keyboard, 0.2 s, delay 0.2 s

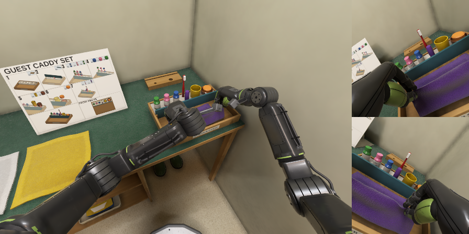R 184 494 511, -23 95 19, -41 -27 87, 0, tips 14 37 125, 23 50 126, 3 50 125, -12 47 122, -27 49 109. L 17 495 435, 2 96 29, 42 25 -87, 1, tips 15 -36 125, 21 -51 126, 5 -52 126, -13 -47 122, -28 -49 110. Base. Head 0 48. Camera 600, 0 75 67, 100 0 0

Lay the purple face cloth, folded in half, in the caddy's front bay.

R> a5 f8 w11 L> a5 f8 w11 x1
